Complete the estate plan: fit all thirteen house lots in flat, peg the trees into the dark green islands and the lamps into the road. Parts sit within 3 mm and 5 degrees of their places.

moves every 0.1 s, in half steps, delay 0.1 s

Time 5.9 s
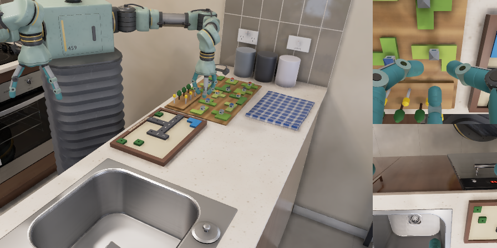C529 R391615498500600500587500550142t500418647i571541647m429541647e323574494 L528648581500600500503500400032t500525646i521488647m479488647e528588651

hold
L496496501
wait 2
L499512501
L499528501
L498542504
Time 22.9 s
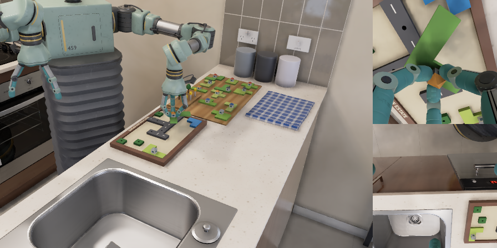C529 R391614499500600500587500550142t500418647i571541647m429541647e323573494 L493652535501600501596500471013t500515646i511494645m487491646e521595599

L422506417499432499500
L422506417499434499500t500495498i497502498m504507497
L423508419497434500500
L423508421497436500500i498501499m504508497
L430512429497440500500
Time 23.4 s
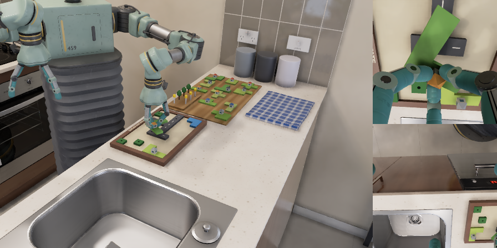C529 R390614498500600500587500550142t500418647i571541647m429541647e323573494 L476654516501600501598499522013t500515646i510494644m486491646e508600579

L438510435499448499500
L449514447500456500500
L457514456500464500500
L470518470497474500500e461510466
L481518482497484500500e475504479
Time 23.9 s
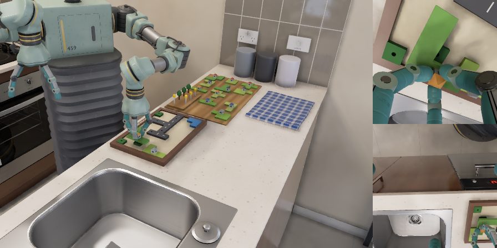C529 R390614498500600500587500550142t500418647i571541647m429541647e323573494 L464658504501600501585498552013t500515646i510494644m486491646e495603567

L492512494497492500500e488504490
hold
hold
L500498503500500500500
hold
hold
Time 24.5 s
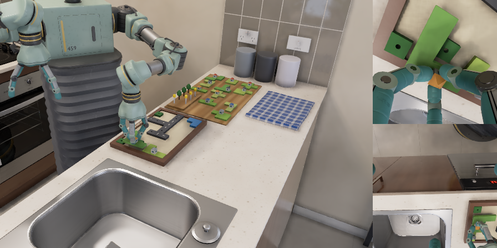C529 R390614498500600500587500550142t500418647i571541647m429541647e323573495 L463660503501600500583499555013t500515646i510494644m486491646e494604566

L497502506500504500500
L493506507501508501500
L493506507
hold
Li500501500m504507497
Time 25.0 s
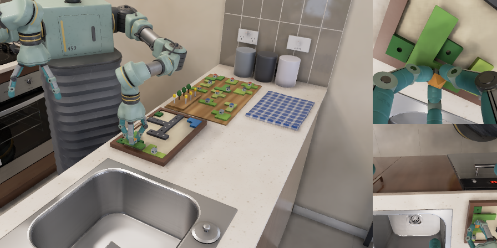C529 R390614498500600500587500550142t500418647i571541647m429541647e323573495 L462661503501600501585499552013t500515646i510494644m486491646e493604566

hold
hold
hold
hold
L504498504
L505498506
